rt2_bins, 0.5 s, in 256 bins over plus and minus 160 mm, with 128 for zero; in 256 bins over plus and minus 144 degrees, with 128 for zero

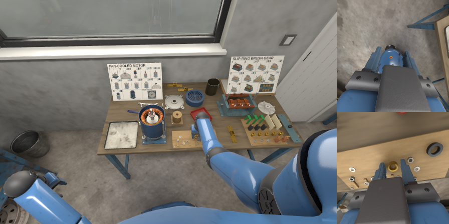R 540 -316 23, 1 0 -100, -18 -98 0, 40. L 333 442 224, 13 12 -98, 67 -75 0, 58. Base. Head -13 53. Camera 103 -16 953, 59 -13 -80, -22 -98 0

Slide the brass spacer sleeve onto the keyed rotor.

0 128 128 128 128 128 128 255 128 128 128 128 128 128 99 128 128 128 128 128
